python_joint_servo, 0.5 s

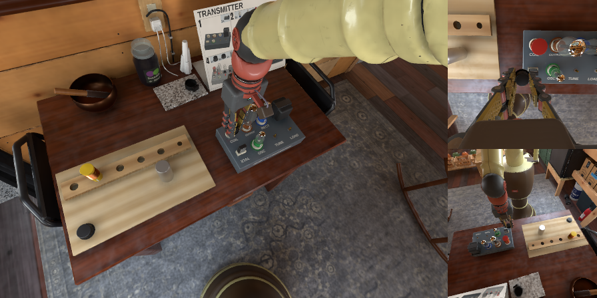R joints -4 27 27 76 0 50 -17, 683 43 208, -1 0 -100, 35 -94 0, 25. Torso joints 255. Camera 381 183 707, 42 -17 -89, -19 -98 10
arm.servo_j([-0.064, 0.475, 0.473, 1.329, 0.003, 0.865, -0.296])
arm.gripper.move(0.025)
torso.move(0.255)

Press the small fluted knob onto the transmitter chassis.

arm.servo_j([0.026, 0.493, 0.455, 1.299, -0.005, 0.895, 0.002])
arm.gripper.move(0.000)
